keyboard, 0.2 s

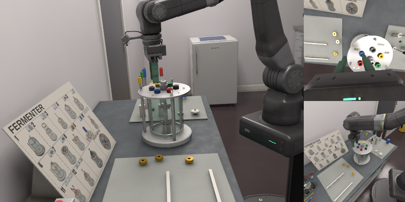R -9 245 963, 0 100 0, -13 0 99, 48. Base. Camera 512, -3 32 95, 100 8 0

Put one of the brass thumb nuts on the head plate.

> a18 f22 s38 q6
